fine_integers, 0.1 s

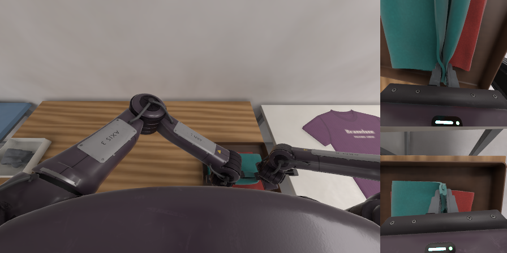R 252 -364 47, 10 -34 -94, -99 -11 -7, 10. L 240 -120 48, 14 -4 -99, -99 -6 -13, 10. Base. Head 0 57. Camera 124 -4 715, 54 0 -84, 0 -100 0
25218,-36388,4658,21693,-19581,4518,1035,24035,-12012,4829,-22330,21111,-1973,1019,0,0,0,17,10001

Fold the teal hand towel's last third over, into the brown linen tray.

24572,-36474,3814,21854,-19686,4680,3230,23418,-11986,3914,-22467,21300,-1820,3219,-1,10,0,15,9995
